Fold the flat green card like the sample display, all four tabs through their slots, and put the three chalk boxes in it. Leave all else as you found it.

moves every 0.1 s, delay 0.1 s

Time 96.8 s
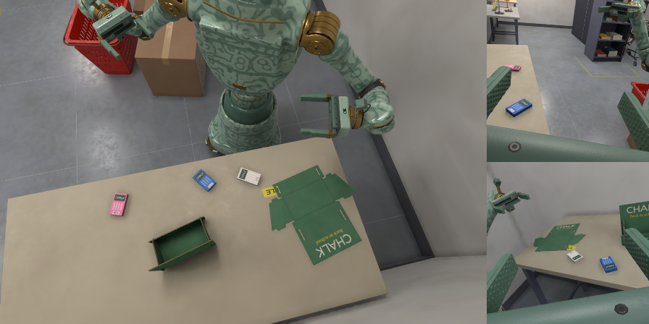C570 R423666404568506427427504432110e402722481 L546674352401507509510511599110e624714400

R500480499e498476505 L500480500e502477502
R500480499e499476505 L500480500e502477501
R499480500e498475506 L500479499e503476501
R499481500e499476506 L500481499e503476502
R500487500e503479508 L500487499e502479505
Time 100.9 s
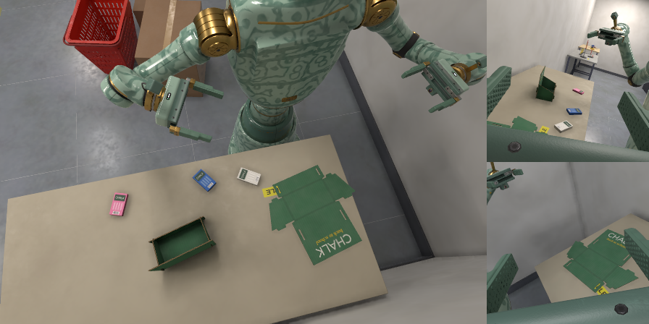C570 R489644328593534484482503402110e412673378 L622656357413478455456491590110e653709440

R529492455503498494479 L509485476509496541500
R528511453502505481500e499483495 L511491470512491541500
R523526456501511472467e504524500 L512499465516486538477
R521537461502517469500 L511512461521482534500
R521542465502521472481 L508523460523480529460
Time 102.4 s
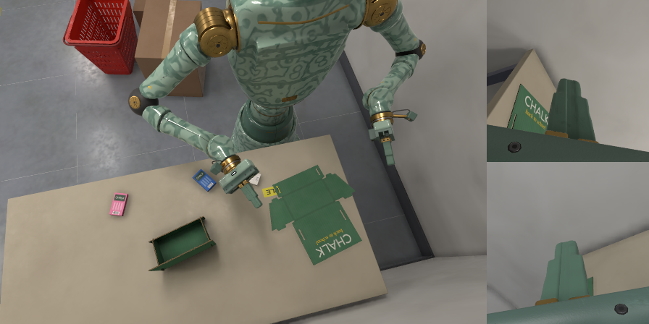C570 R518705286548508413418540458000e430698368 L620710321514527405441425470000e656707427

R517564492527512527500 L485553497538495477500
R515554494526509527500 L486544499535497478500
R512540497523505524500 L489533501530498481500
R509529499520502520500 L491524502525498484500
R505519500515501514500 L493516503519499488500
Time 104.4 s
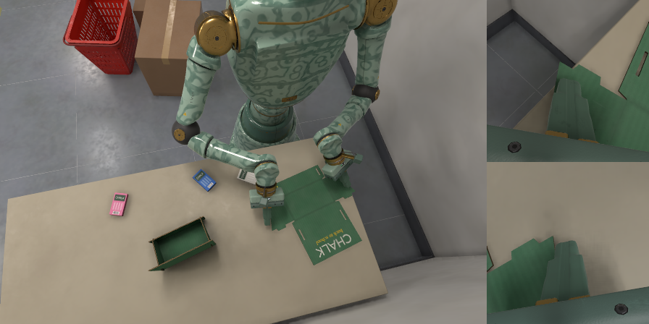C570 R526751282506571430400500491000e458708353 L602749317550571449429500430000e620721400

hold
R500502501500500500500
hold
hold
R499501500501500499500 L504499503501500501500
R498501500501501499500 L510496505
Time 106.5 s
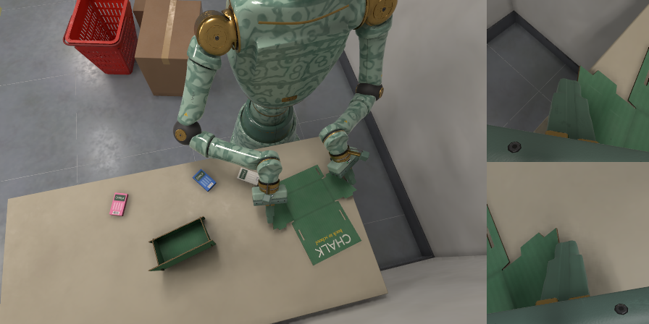C570 R529743284509571430401501488000e458707352 L606743319547571448426501433000e624720401

R508490503 L492490496500505501500
R491507496501502500500 L508506505500498501500
R476522490501508500500 L523521512499492501500
R480528492500508500500 L520528510499492501500
R493526498500505500500 L507526504500496500500
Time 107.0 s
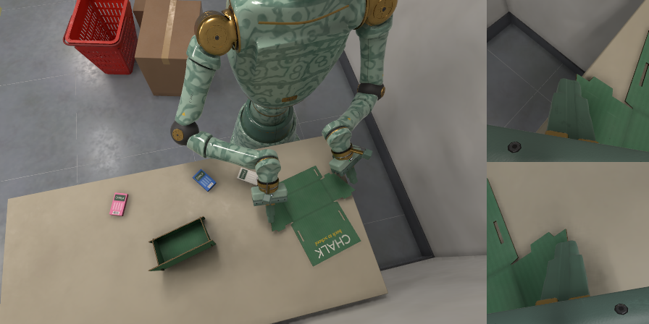C570 R526745282508571430401501490000e456707353 L609745320548571449428499431000e627720405

R501516501 L499516501
hold
L499500501
L500500501
hold
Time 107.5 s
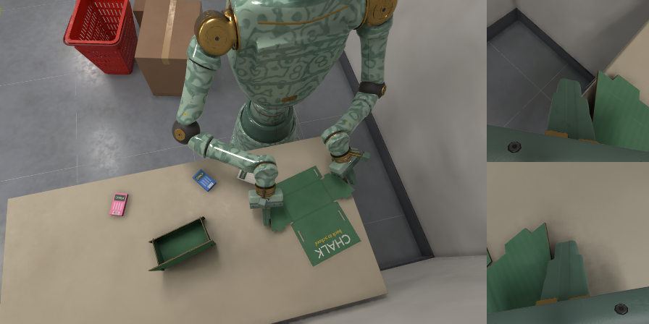C570 R525751282506571430400501492000e458708354 L610751321549571450429500430000e627720405

hold
R503497500500498500500 L491497496
R507494501500497500500 L483493493
R508487501500496500500 L484486493500501500500
R508480503500495500500 L490480495500503500500
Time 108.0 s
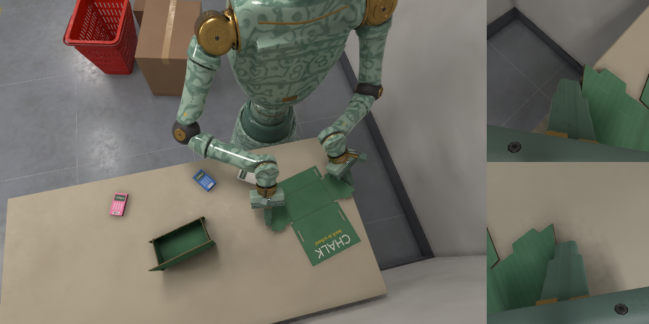C570 R527749282508571430401500489000e458708353 L605748319549571450429500430000e622721402

R511475505500493499500 L489476495500507501500
R515475507500490499500 L486475493500510501500
R519476508500488500500 L482475490500512500500
R523477511500485500500 L478476488500515500500
R527482512500483500500 L474482486500518500500
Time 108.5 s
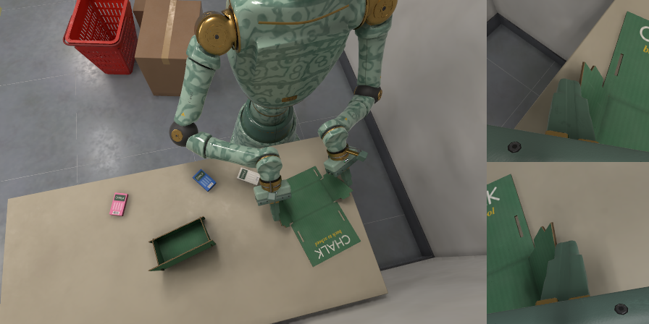C570 R535736286521571433404501471000e457704349 L597736315539572442417500444000e622719398

R529489513500481500500 L471490484499520500500
R529500513500480500500 L471502484500521501500
R527508512500481499500 L473512485500522501500
R522516510500481499500 L478519487500522500500
R519518508500482500500 L482522489500522500500
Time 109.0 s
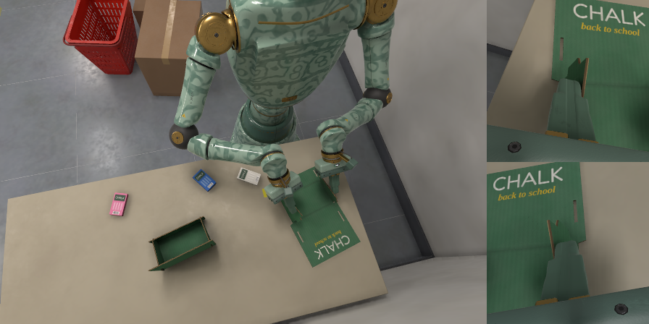C570 R550737291542571443419501441000e458701346 L583737307516571432403500478000e628713391

R515518506500482500500 L485521492500521501500
R513517506501483500500 L488520494500519501500
R510517505501483500500 L492517495500516501500
R509516505500484500500 L494515497500512500500
R507515503500488500500 L497512498500508500500
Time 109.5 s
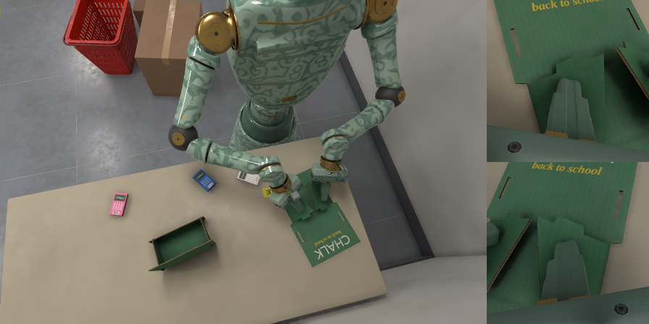C570 R556746294557571459441501419000e458698343 L577747303494571430400500508000e635708389

R505513502500492500500 L498510500501505500500
R502508501500495500500 L499505500
R501505501500498500500
hold
hold
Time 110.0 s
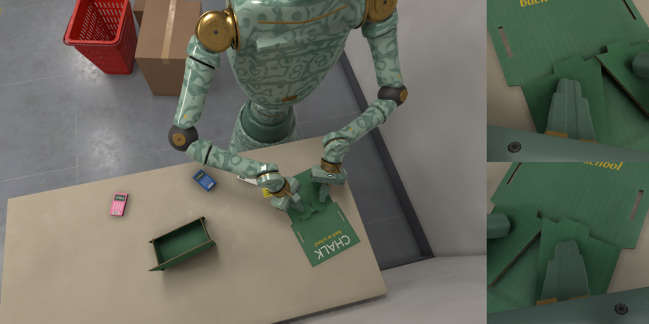C570 R557749294561570463447501415000e458697342 L577749303491571430401500512000e636707389

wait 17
R499501501501503501500 L501500501501498501500
R497497500501506501500e500506505 L503496502501494501500
R493489498501511501500 L507488504500489500500
R488480495501515501500 L510479507500485500500
R480477492501518502500 L517477511502482500500
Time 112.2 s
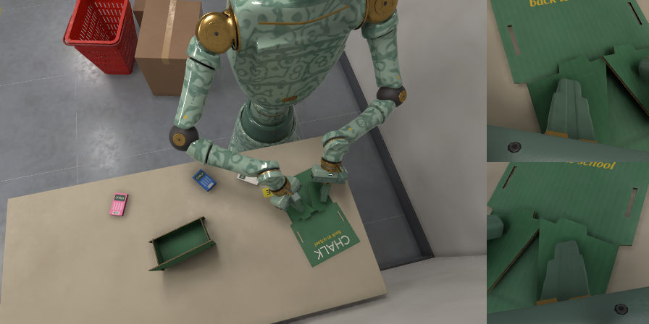C570 R556746294556571458438501421000e458699344 L579746304498572430400499502000e634709390

R475478490503518503500 L523477514505482500500
R477477490503518503500 L522477513505481500500
R484475493502518502540 L516475508503481500540
R494475497501517501540 L506475503501482500540
R502477500500515500540 L499477499500485500540
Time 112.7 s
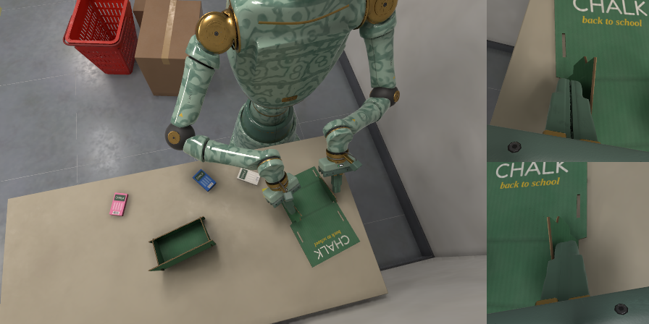C570 R545734290538575445417501445021e457697343 L588733309519576437405499470030e627712390

R505483502499511500522 L496483498500489499518
R503488502499508500500 L497489499499492499500
R502494501 L498494500
hold
hold
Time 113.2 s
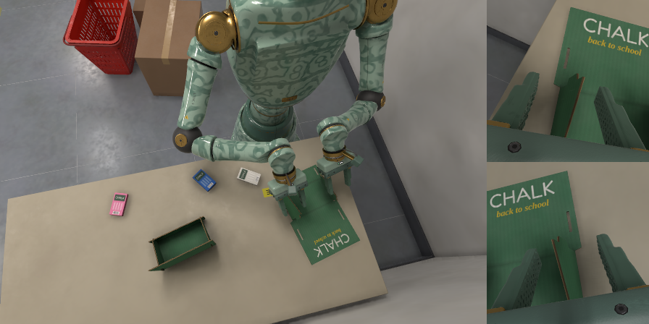C570 R547727290529574440409501457058e462698341 L586727309528575440410499457058e619714387

hold
hold
hold
R501515500500501500500 L500515499
R502530500 L501530498500501500500
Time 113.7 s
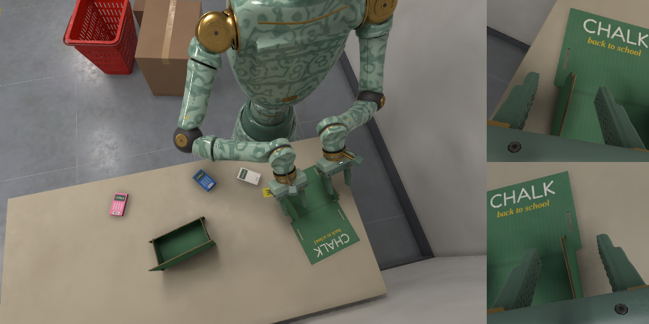C570 R547727290529574440410501457058e462699342 L586727309528575440410499457058e620714388

R503538500500501500500 L502538498
R502534500500501500460 L501534499500501500460
R501521501500501500460 L500521500500501500460
R500507501500500500460 L500508501500501500460
L500500501500501501482
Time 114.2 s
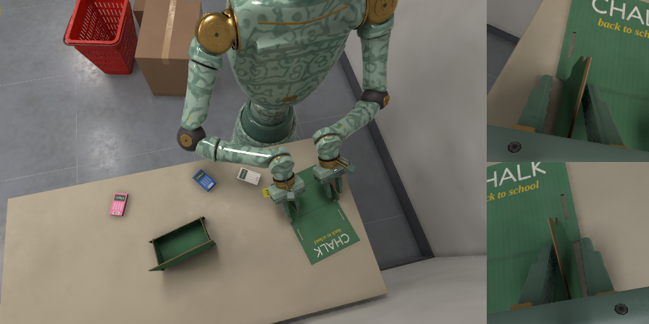C570 R548743290528575440409501459018e464703345 L587742308528575440409500458006e624714390

hold
L499500500
R501499500501500500500 L499499500502500501500
R501498501508500503500 L498497501508500504500
R500496501516500507500e515492488 L498496501516500508500
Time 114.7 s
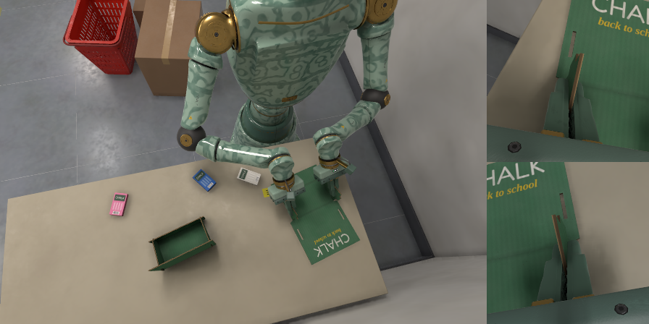C570 R548743290527576441409500459002e465702344 L587742308527576441409500458002e623714389

R499497502526500512500 L499496501526499513500e484492480
R499498502533501515500 L499498502534499516500e479486473
R499500503537500517500 L499499503537499517500
R499502503535500517500 L499501503536499517500
R499504504530500515500 L498502503531499515500
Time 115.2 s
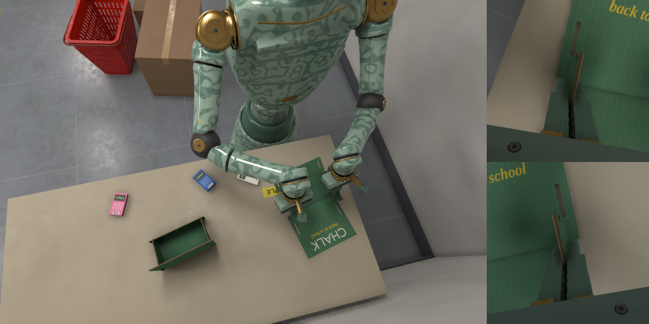C570 R547742291506599488409501459002e484691333 L586741309506599488409500458002e613706376

R499504504524500512500 L498502503525500512500
R499503504515501507500 L498501503516500507500
hold
R501499500492501496500 L500498500493499497500
R501497498480501490500 L501497498480499491500
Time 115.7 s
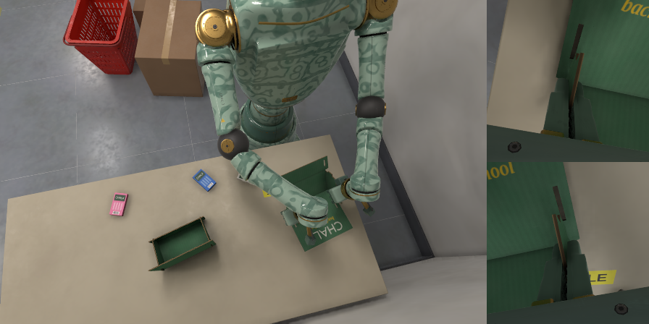C570 R547743292492598517409500459002e495686331 L586742310493598517409500459002e610700370

R501497498468501485500 L501497498469499485500
R500498498462501481500 L501497497462500482500
R501501497458500479500 L501499497458500480500
R501502496456500478500 L502501497456500479500
R500494500457500479500 L500494500457501480500
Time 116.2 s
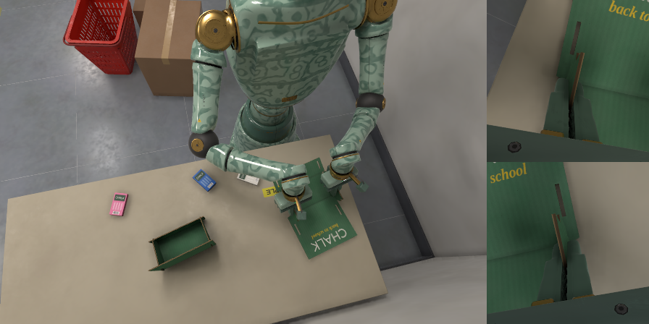C570 R548742290519588457409500459002e467700341 L587741308520588457410500457002e621713387

R497483505458501480500e463521534 L497483505458501481500
R496476510460501480500 L495477510460501481500
R494477513462500481500 L493479513462501482500
R494483513465500483500 L493484514465501484500
R495488512471500486500 L493489513471501486500
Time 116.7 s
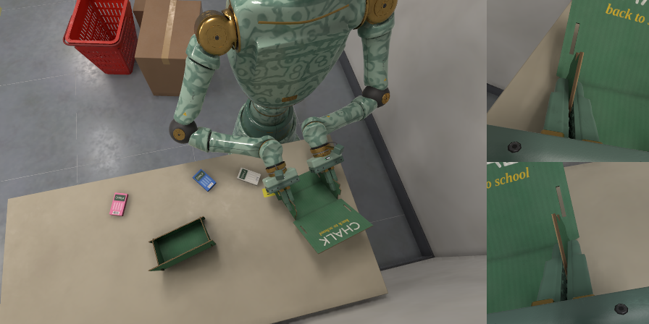C570 R546734294540529413409500458002e453710359 L585733312540531414409499458002e626717396

R497492510480500489500 L495494510479501489500
R498495507488500493500 L496497506487501493500
R501499501499500498500 L499501501498501498500
R504503495511500504500 L502504495511500504500
R506506490523500509500 L505508489522500509500e506494493
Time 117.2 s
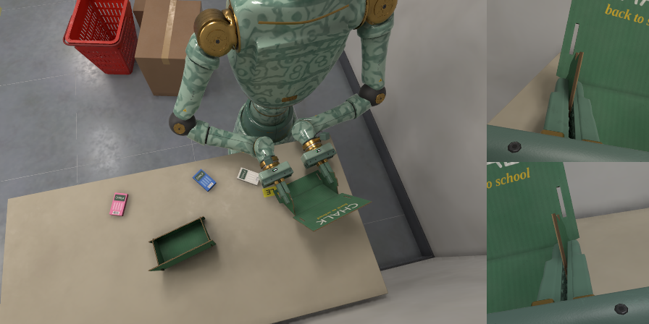C570 R545732297542505409409499458002e453713363 L584731315542507409409499458002e625718397

R506511487531501513500e510496485 L507512486530500514500e505493490
R507515487535500515500e518495480 L507516487534500516500e502494489
R507518490535500515500e523491474 L506519490535500516500
R505518493530501513500 L503519493530500514500
R503516497522501510500 L501516496522500511500
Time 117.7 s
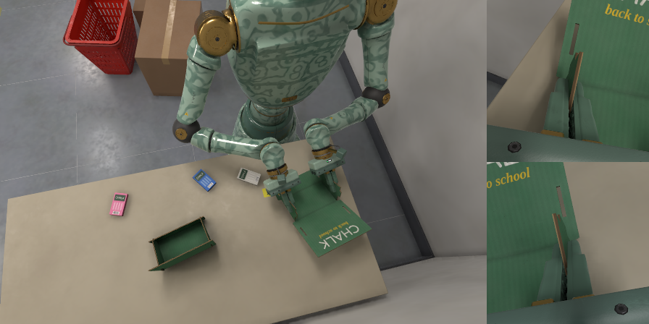C570 R547739290533561428409500458002e461708351 L587739309533561428409500458002e625715391

R502511500514501506540 L500510499514500507540
R501505501507501502540 L499505500507500503540
R500500500502501499540 L500500500502500501540
R500499501500500499516 L500498500500500500520
hold
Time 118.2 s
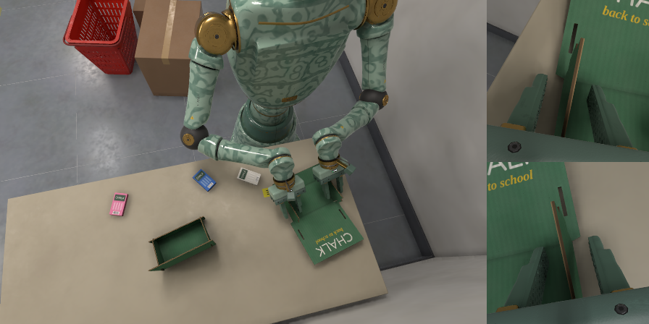C570 R548742290528575440409501459057e465707348 L587742308527575440409499458057e623714390

hold
hold
hold
hold
hold
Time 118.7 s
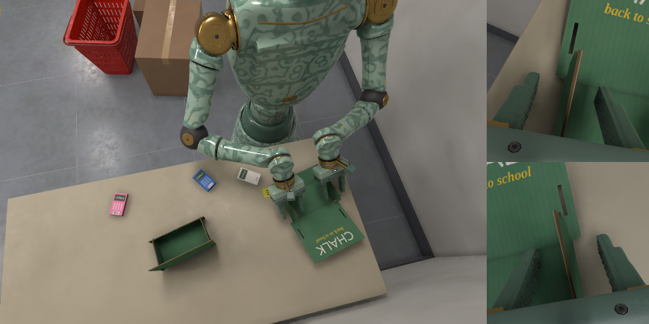C570 R548742290528575440409501459058e465707348 L587742308527575440409500458058e623714390

R499493501 L499493504499501500500
R498484503501500500500 L497485509499502500500
R496471506502500501500 L494473516498504500500
R498463509503500502500 L491465522498505500487
R510465514505500503500 L487473527498508506500
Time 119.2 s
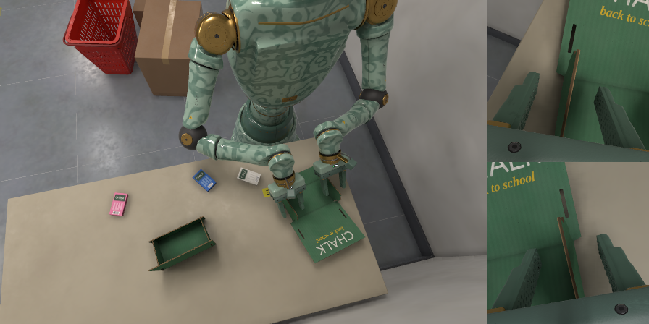C570 R547734292528576441409501459058e464704346 L585734312525574437408499462058e623716392

R524474518507500504500 L484487530499512513472
R533493519508499504500 L484501532501514518500
R534513516507499503500 L483506533502515521485
R521533509504500502500 L482509532501515522500
R509543502 L481510532501515521493
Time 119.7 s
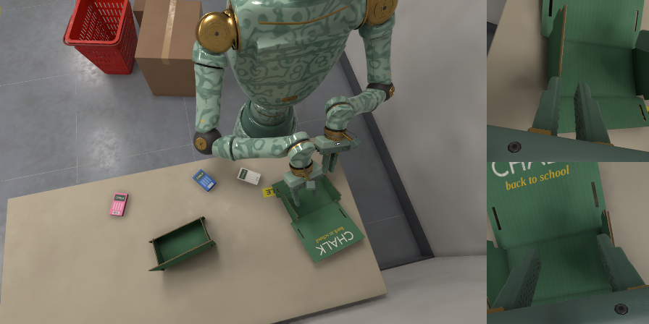C570 R560730300524584451409501458058e480705343 L577730328490576436405473483013e637716406

R501545499 L477519529501513517500
R500540498 L474529524501509513495
R500529499 L475537516501505507500e492510523
R500520500 L478537509500502503500
R500514500 L488527499
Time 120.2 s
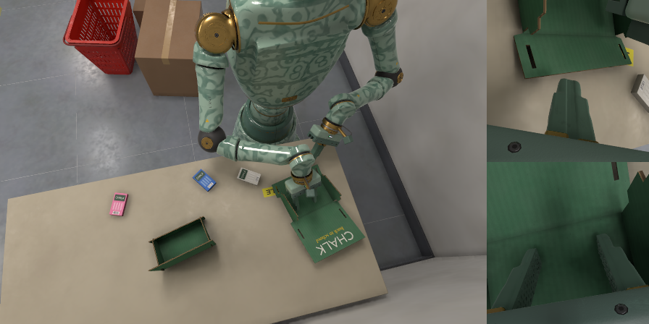C570 R561750299523584451409501458058e479708347 L565744340463572441412453497000e639718418

R499511500 L498515493
R499509501501500500500 L505505489
L506499489
L505494489
L505490489
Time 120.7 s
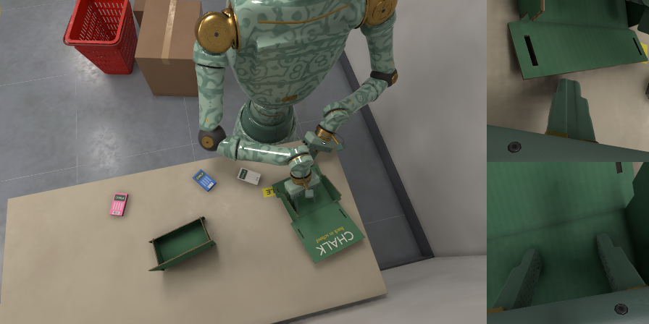C570 R561751299523583450409500458058e479708347 L565749336463571440412452497000e639718416

L506488487
R500509501 L507489484
L508491483
L508493482
L508496482
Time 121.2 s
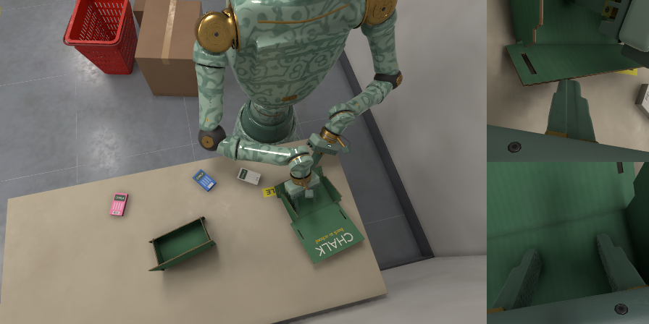C570 R561751299523583449409500459058e479708347 L567743331462571441413452498000e642715411

L507499483
L506503485
L505505487
L505507488
L505508489
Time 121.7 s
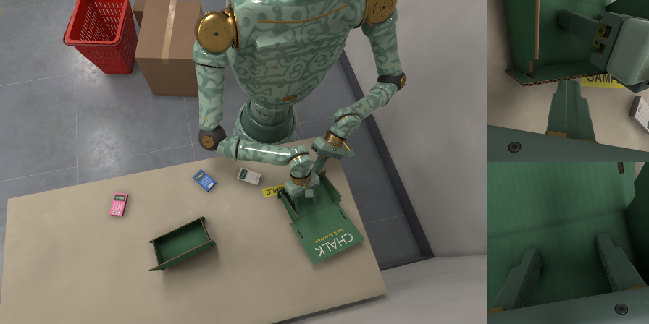C570 R561751298523583449409500459058e480708347 L570740326462570439413451498000e643713407

L504509491
L503510493
hold
hold
hold
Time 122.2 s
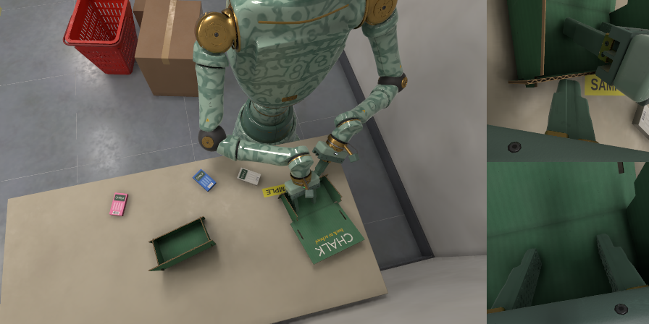C570 R561751298523583449409500459058e480708347 L571741324463571440412452498000e642713406

L501502505
L503502514
L512500525
L524499530e524492531
L536499521501500500500e530483529
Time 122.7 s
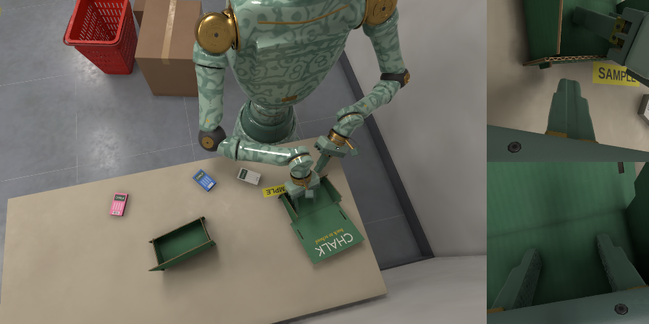C570 R561751298523583449409500459058e480708347 L576741333463571440412452497000e648711415

L543501506501499501500e531477520
L541503483502498502500e522479501
L533506464503498502500e509487483
L527506453503497502500e500492473
R499509502 L526506452503497502500e496494471
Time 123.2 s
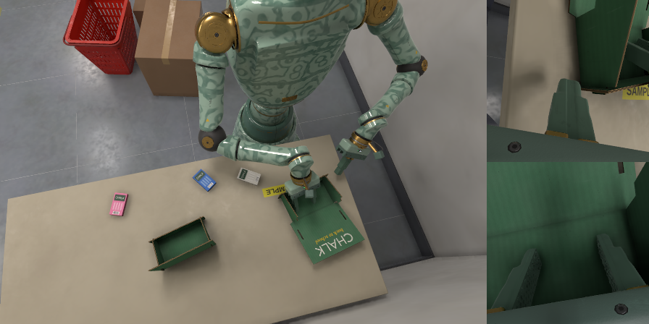C570 R561751299523583449409500459058e479708347 L594743322463572441414450493000e657703413

L527506452503497502500
L526506453503497502500
L525506453503497502500
L525507453503497502500
L526507452503497502500
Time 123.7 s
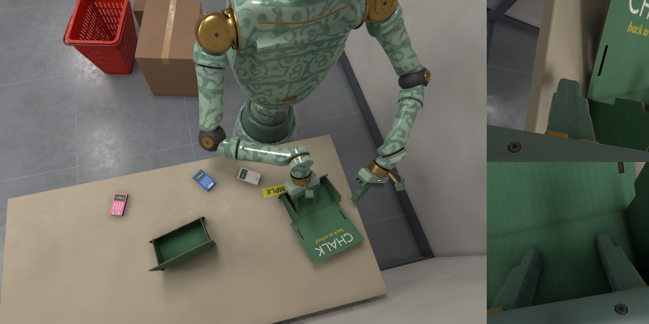C570 R561751299523583449409500459058e479708347 L608746298463574444417447486000e652699397

L523506453503496502500
L508506459502497502500
L491506467502498501500
L478505479
L473503490
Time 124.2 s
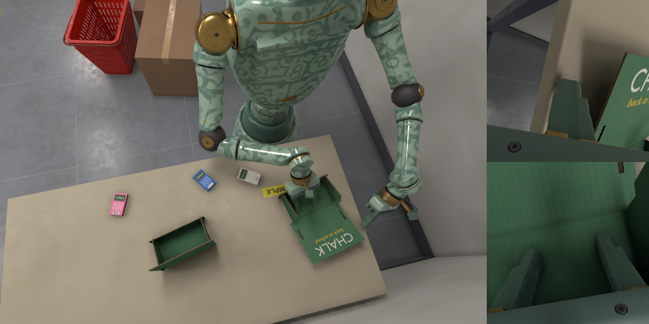C570 R561751299523583449409500459058e480708347 L609749279462575445419444480000e639696380

L478502498
L486499501
L492490505
L494481510
L493474515
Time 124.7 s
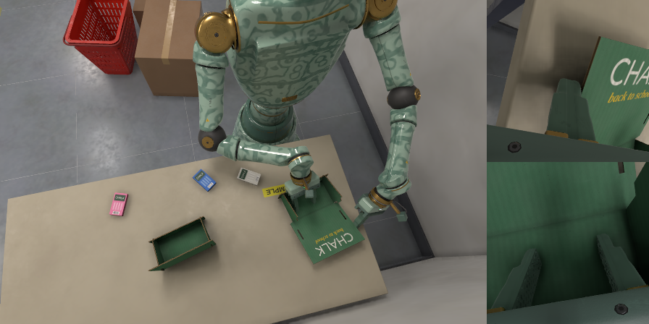C570 R561751299523583449409500459058e479708347 L602745280463575445419445480000e640697380

L491473518
L490473520
L489474521500500501500
L489477521
L489481521
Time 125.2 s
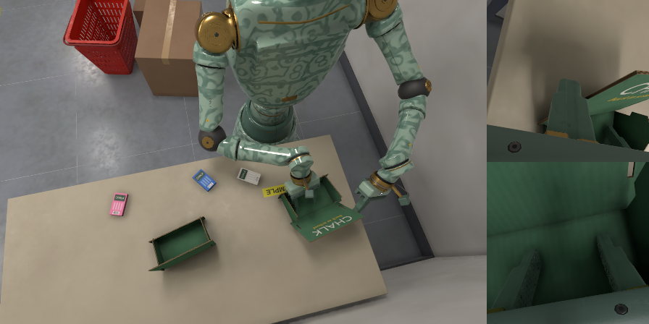C570 R561751298523583449409500459058e479708347 L598732291464575445419445479000e649695387

L489486518
L490491515
L491494511
L492496509
L493497507
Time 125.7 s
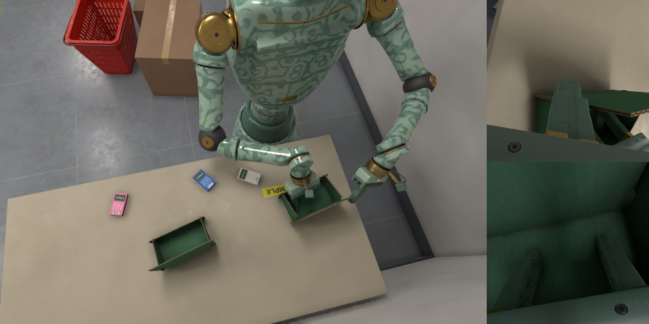C570 R561751299523583449409500459058e479708347 L595728299464575445419445480000e653694391

L495499506
L496499503
hold
hold
R499501501 L504498500
R498490502 L513496501500500500511
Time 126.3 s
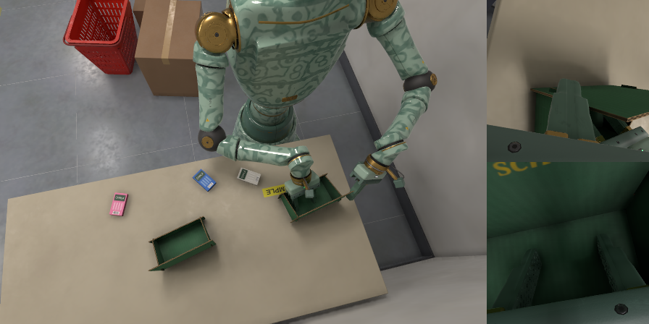C570 R561751299523583450409500458058e479708347 L594728301463575445419445480000e653694392

R497471503500501499500 L529492505500499497500
R495453504498501498500e496495495 L542487510499498493533
R485449503497500498500e487494495 L550480516498496488500
R471454501496500498500 L553475520497494483517
R455468500496502499500 L552473522497493481500
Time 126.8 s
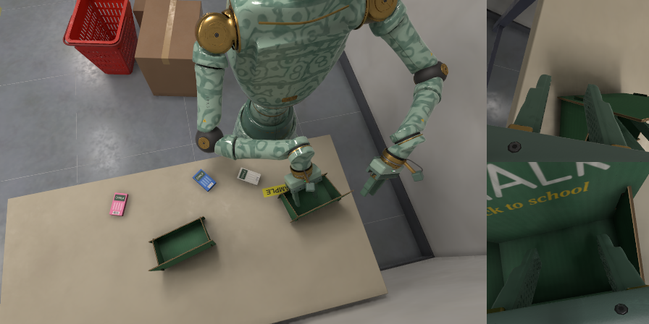C570 R557733300525582448409501458058e473706345 L613721305475577441414455477049e664686401

R443482500497504500503 L552473523497492480506
R437494500499505500500 L553472523497492480500
R434501500500506500500 L554472523498492480500
R433504500500506500500 L550473522498493481500
R432504501499507500503 L545476520498494483500
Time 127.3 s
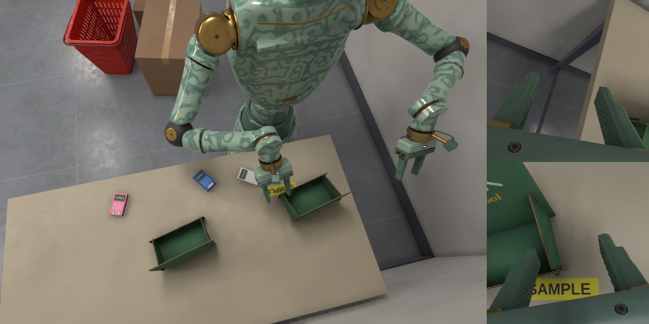C570 R527727301522580444406501466061e444699352 L640707317511576436407485467058e674674413

R433504501499507501500e444471530 L533482515498495488500
R434504501500506501500e449464530 L521488509499496492500
R434505500500506500500 L511495504
R434505500500506500503
R434505500500506500500
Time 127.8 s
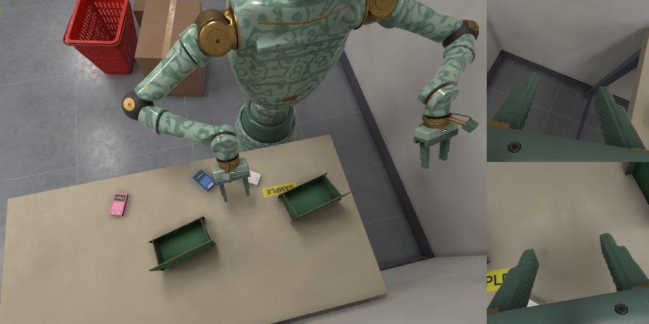C570 R492730301515579441403501477067e417677368 L653700322527572435408499461058e676669419

R435504500500506501500
R435504501500507500500
R434505501500507500500
R435505501500506500500
R435504500500506500500
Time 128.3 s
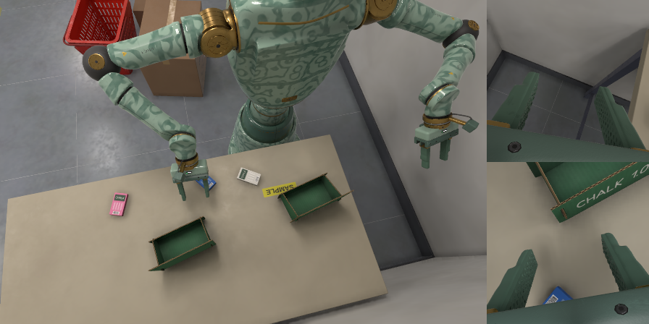C570 R458732302508579439401501488067e410645376 L653700322527572436408499461058e676670419

R434504500500507500500
R434504500500507500500
R435504500500506500500
R434505501499506500500
R434505501499507500500
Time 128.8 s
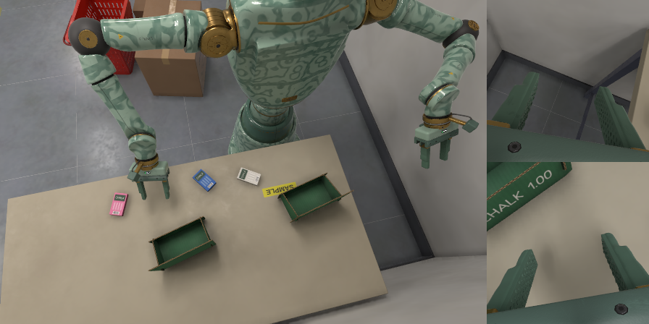C570 R423734302502578438400501499067e410635381 L653700322527572436408499461058e676670419

R436506500500507500500
R442512498501506501500
R452519495502504501500
R470522493502503500500
R488520494502502500500
